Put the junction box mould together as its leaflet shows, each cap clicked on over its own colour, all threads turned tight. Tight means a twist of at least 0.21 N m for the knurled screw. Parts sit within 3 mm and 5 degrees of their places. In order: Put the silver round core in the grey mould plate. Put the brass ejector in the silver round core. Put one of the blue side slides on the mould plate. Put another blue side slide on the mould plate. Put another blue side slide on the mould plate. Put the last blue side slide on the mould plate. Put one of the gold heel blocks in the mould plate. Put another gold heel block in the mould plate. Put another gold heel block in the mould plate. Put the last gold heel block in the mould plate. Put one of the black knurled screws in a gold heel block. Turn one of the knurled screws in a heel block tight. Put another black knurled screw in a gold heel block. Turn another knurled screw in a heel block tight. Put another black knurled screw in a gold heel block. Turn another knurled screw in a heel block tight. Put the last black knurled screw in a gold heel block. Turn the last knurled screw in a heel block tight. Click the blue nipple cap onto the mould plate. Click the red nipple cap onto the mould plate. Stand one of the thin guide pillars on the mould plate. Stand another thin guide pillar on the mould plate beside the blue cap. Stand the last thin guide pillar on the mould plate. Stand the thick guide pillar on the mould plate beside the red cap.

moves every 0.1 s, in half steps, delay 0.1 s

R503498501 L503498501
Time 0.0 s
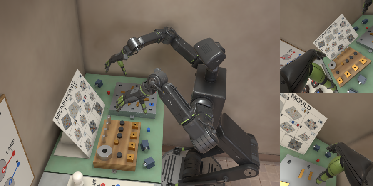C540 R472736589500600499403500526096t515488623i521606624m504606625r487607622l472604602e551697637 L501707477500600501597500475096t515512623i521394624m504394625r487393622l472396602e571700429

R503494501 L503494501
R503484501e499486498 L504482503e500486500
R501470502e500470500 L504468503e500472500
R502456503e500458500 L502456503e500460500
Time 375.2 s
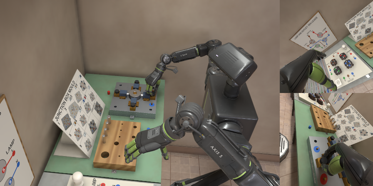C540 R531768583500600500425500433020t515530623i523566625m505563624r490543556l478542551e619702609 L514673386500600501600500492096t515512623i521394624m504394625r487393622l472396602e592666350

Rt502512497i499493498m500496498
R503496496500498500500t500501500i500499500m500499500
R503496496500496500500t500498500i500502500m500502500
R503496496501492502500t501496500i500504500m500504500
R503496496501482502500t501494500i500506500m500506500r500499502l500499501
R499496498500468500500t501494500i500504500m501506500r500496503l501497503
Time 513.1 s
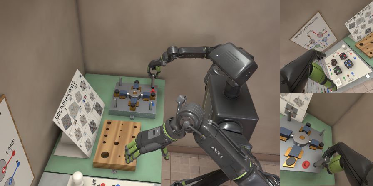C540 R532756609499600500409499541013t515533624i525561625m506561625r490542556l478542551e630708605 L515673386500600501600500492096t515512623i521394624m504394625r487393622l472396602e592666350

R501508497e505510497
R503504496
R502500499
hold
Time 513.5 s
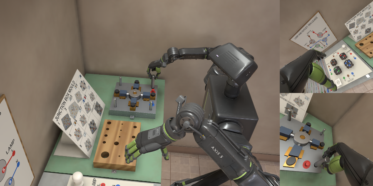C540 R532758609498600500409499541013t515533624i525561625m506561625r490542556l478542551e631710605 L515673386500600501600500492096t515512623i521394624m504394625r487393622l472396602e592666350

hold
hold
R499496498i497490497m500492497r500501500
hold
hold
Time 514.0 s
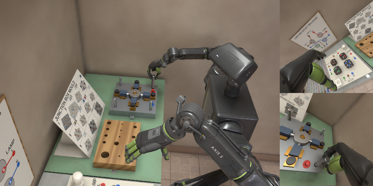C540 R532758609498600500409499541014t515533624i524561626m506562625r490543556l478542551e631710605 L515673386500600501600500492096t515512623i521394624m504394625r487393622l472396602e592666350

R502498499
R502500499
R502502499
R500502500
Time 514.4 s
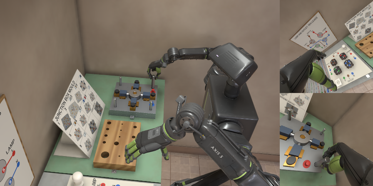C540 R532758609498600500409499541014t515533624i523561626m506562625r490543556l478542551e631710605 L515673386500600501600500492096t515512623i521394624m504394625r487393622l472396602e592666350

R500504500
R499504498
hold
hold
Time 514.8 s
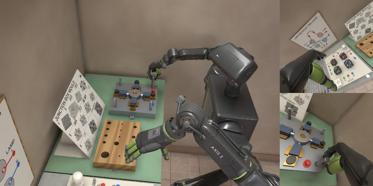C540 R532760609498600500409499541014t515533624i523561626m506562625r490543556l478542551e631710605 L515673386500600501600500492096t515512623i521394624m504394625r487393622l472396602e592666350

hold
R500508500
R500520500
R500526500
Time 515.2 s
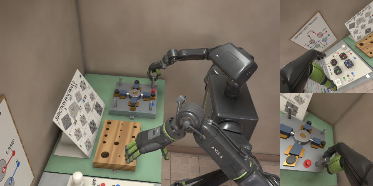C540 R532761609498600500409499541014t515533624i523561626m506562625r490543556l478542551e631709605 L515673386500600501600500492096t515512623i521394624m504394625r487393622l472396602e592666350

R502524499
R501518497501502502500
R499512498
R499504498500500500500
